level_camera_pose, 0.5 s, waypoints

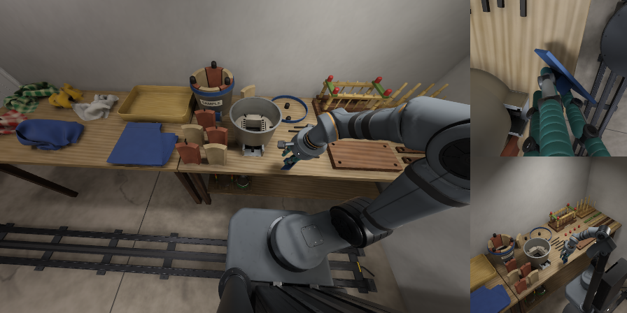R 232 582 367, -8 96 27, 69 25 -68, 28. Base. Camera 675, 0 84 54, 100 0 0
R558646342492596527569525432028 B500500500

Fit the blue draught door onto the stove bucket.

R548645343495596529598510484000
